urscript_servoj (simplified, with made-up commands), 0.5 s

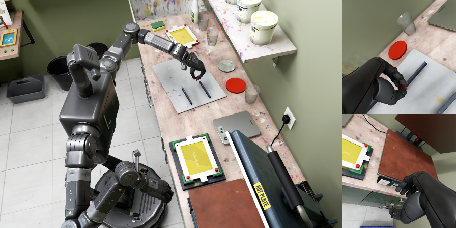R joints 11 69 15 137 68 -95 39, 340 -342 203, 0 0 -100, 100 0 0, 38, tips 15 20 124, 21 74 125, 4 74 126, -12 74 122, -28 76 109. L joints 72 81 -76 110 60 -61 48, 458 423 112, 0 0 -100, -98 -20 0, 7, tips 15 -33 124, 23 -52 125, 6 -57 125, -10 -43 56, -22 -42 51. Torso joints 366. Base. Camera 494 -835 1383, -10 61 -79, 99 10 -5
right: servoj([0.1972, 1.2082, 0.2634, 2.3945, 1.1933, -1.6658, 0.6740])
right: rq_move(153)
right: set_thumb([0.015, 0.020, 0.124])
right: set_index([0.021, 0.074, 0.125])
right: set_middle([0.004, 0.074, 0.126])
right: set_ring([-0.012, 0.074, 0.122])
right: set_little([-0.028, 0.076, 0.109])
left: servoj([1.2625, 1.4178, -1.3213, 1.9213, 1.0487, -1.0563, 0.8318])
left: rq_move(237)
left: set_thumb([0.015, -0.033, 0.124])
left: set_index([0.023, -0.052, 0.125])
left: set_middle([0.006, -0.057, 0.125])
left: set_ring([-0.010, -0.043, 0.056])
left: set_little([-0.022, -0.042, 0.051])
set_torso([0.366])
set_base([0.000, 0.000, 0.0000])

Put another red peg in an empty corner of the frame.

right: servoj([0.1995, 1.2093, 0.2634, 2.3940, 1.1956, -1.6662, 0.6744])
right: set_index([0.021, 0.073, 0.125])
right: set_middle([0.004, 0.073, 0.125])
right: set_ring([-0.012, 0.075, 0.122])
left: servoj([1.3357, 1.1874, -1.3786, 2.0094, 0.9622, -1.1744, 0.9582])
left: rq_move(255)
left: set_thumb([0.014, -0.044, 0.121])
left: set_index([0.023, -0.050, 0.124])
left: set_middle([0.006, -0.049, 0.122])
left: set_ring([-0.011, -0.043, 0.056])
left: set_little([-0.021, -0.041, 0.051])
set_base([0.000, 0.000, -0.0005])
